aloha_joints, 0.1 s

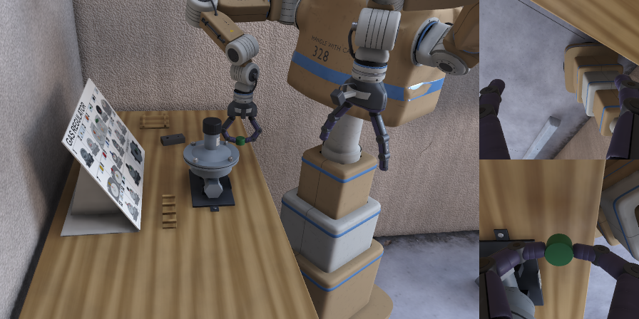R joints 94 25 -118 127 -66 -14 42, 269 -200 79, 1 0 -100, -83 56 0, 25, tips 0 -21 129, 0 20 130. L joints 136 31 -127 99 -75 36 -120, 398 294 321, 0 0 -100, 0 -100 0, 126, tips 0 75 146, 0 -74 147. Torso joints 554. Base. Camera 1068 724 714, -57 -66 -49, -77 63 5
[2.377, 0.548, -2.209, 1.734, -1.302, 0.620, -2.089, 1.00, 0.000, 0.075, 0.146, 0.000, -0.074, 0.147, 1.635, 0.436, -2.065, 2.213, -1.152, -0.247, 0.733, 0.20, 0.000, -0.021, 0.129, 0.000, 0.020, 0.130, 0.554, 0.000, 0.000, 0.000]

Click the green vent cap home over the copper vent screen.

[2.377, 0.548, -2.209, 1.735, -1.302, 0.620, -2.089, 1.00, 0.000, 0.075, 0.146, 0.000, -0.074, 0.147, 1.755, 0.460, -1.989, 2.111, -1.196, -0.048, 0.700, 0.08, 0.000, -0.018, 0.128, 0.000, 0.013, 0.127, 0.554, 0.000, 0.000, 0.000]
